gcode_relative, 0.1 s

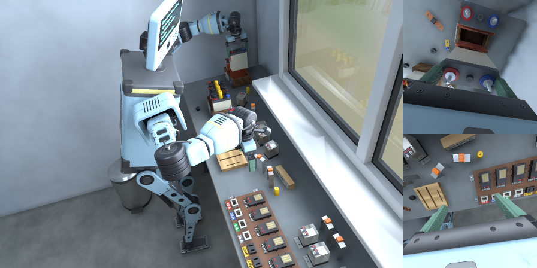R 333 -435 204, 0 1 -100, 0 -100 -1, 110. L 569 402 217, 0 0 -100, 100 0 0, 100. Base. Camera 96 -1275 1113, 7 76 -65, 96 -22 -15

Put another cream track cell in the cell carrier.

T2 G91 G1 X0.1 Y0.0 Z-12.0 A0.0 B0.0 C0.0 S89.9
